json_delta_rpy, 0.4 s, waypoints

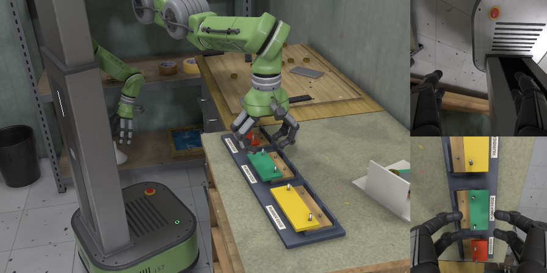R 86 -747 945, 0 0 -100, -95 30 0, 50, tips 18 -33 132, 18 33 132, -18 33 132, -18 -33 132. L 59 188 552, -42 0 -91, 0 -100 0, 126, tips 18 74 147, 18 -74 147, -18 -74 147, -18 74 147. Base. Camera -452 -1395 1465, 44 74 -50, 84 -53 -5

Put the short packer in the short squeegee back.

{"right": {"position": {"x": 0.0, "y": 0.1, "z": 0.1}, "grip": 1.00, "thumb": {"thumb_x": -0.1, "thumb_y": -66.5, "thumb_z": -3.8}, "index": {"index_x": 0.0, "index_y": 67.4, "index_z": -1.3}, "middle": {"middle_x": 0.0, "middle_y": 66.9, "middle_z": -1.4}, "ring": {"ring_x": 0.0, "ring_y": -66.9, "ring_z": -1.3}}, "left": {"position": {"x": -0.1, "y": -0.1, "z": 0.0}, "rotation": {"roll": -0.1, "pitch": 0.0, "yaw": 0.0}}, "base": {"forward": 0.1, "left": 0.0, "turn_left": 0.0}}
